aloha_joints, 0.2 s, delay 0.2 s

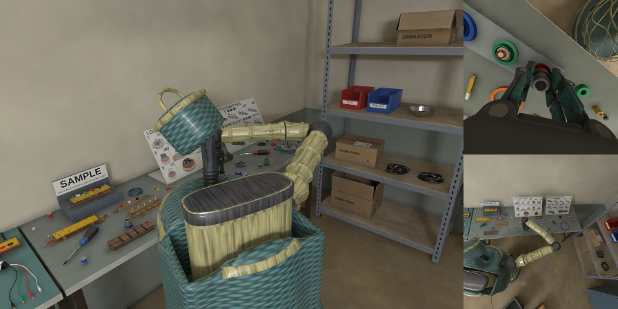R joints 115 58 78 126 106 90 28, 575 -220 48, 0 0 -100, -61 79 0, 30. Torso joints 402. Base. Camera -663 253 735, 84 -38 -39, -43 -90 -6
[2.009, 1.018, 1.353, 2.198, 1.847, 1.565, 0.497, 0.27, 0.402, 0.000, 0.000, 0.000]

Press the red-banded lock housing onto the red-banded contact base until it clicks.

[1.999, 1.020, 1.343, 2.202, 1.832, 1.553, 0.497, 0.17, 0.401, 0.000, 0.000, 0.000]
